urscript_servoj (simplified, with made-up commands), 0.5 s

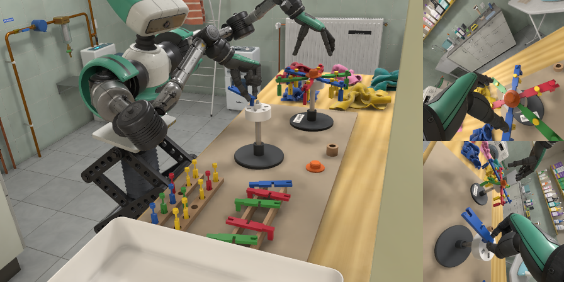R joints 95 41 -58 127 70 -87 13, 450 -38 210, 35 -18 -92, 49 87 2, 2, tips 15 34 124, 16 57 126, 6 45 63, -10 42 56, -22 42 51. L joints 117 59 -76 100 75 -92 48, 562 274 266, 0 -1 -100, -98 -18 0, 96, tips 15 12 123, 21 -106 124, 4 -106 125, -13 -107 122, -28 -104 102. Torso joints 194. Base. Camera 851 -1135 640, -40 80 -44, 91 42 -7
right: servoj([1.6600, 0.7156, -1.0157, 2.2111, 1.2178, -1.5103, 0.2220])
right: rq_move(250)
right: set_thumb([0.015, 0.034, 0.124])
right: set_index([0.016, 0.057, 0.126])
right: set_middle([0.006, 0.045, 0.063])
right: set_ring([-0.010, 0.042, 0.056])
right: set_little([-0.022, 0.042, 0.051])
left: servoj([2.0474, 1.0355, -1.3329, 1.7424, 1.3066, -1.5998, 0.8367])
left: rq_move(0)
left: set_thumb([0.015, 0.012, 0.123])
left: set_index([0.021, -0.106, 0.124])
left: set_middle([0.004, -0.106, 0.125])
left: set_ring([-0.013, -0.107, 0.122])
left: set_little([-0.028, -0.104, 0.102])
set_torso([0.194])
set_base([0.000, 0.000, 0.0000])

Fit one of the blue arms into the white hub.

right: servoj([1.6694, 0.7095, -1.0660, 2.2839, 1.1004, -1.5272, 0.2470])
right: rq_move(255)
right: set_thumb([0.019, 0.060, 0.113])
right: set_index([0.021, 0.032, 0.115])
right: set_middle([0.007, 0.045, 0.063])
right: set_ring([-0.010, 0.043, 0.056])
right: set_little([-0.021, 0.042, 0.051])
left: servoj([2.0475, 1.0336, -1.3333, 1.7405, 1.3061, -1.5999, 0.8365])
